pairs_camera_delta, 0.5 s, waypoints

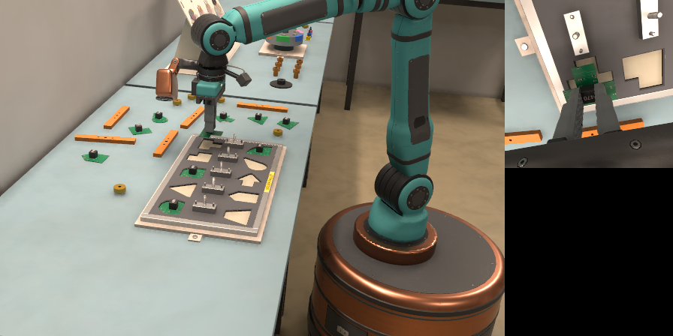R -103 -105 1500, -6 89 45, -17 43 -89, 15. Camera 647, 6 -89 -44

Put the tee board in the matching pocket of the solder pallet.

position x=-2 y=+7 z=+1 rotation rx=-0.1 ry=-0.3 rz=-0.1 grip=-15
